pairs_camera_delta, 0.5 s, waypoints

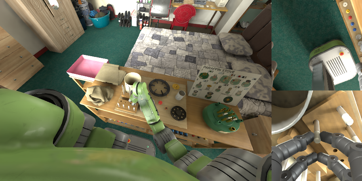R -13 87 764, -15 39 91, -71 60 -37, 5, tips 18 -9 146, 18 11 146, -18 6 145, -18 -5 145. L -495 286 676, 0 53 85, 70 -60 38, 126, tips 18 74 147, 18 -74 147, -18 -74 147, -18 74 147. Base. Camera 783, 0 -53 -85

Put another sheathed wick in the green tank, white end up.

R: position x=+14 y=-75 z=-117 rotation rx=+0.0 ry=+0.0 rz=+0.1 grip=-5 thumb thumb_x=+0 thumb_y=+11 thumb_z=-5 index index_x=+0 index_y=-16 index_z=-7 middle middle_x=+0 middle_y=-14 middle_z=-7 ring ring_x=+0 ring_y=+14 ring_z=-7 | L: position x=+0 y=+0 z=+0 | base forward=+0 left=+0 turn_left=+0.0
